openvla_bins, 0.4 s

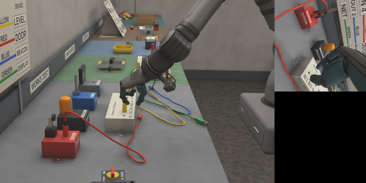R -13 29 1010, 1 71 71, -100 -3 5, 9, tips 13 24 104, 13 54 105, 6 37 62. Base. Camera 1290, 1 -96 -29

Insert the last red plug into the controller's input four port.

129 168 139 129 139 129 28 128 128 128 128 128 128 128 128 128 128 128 128
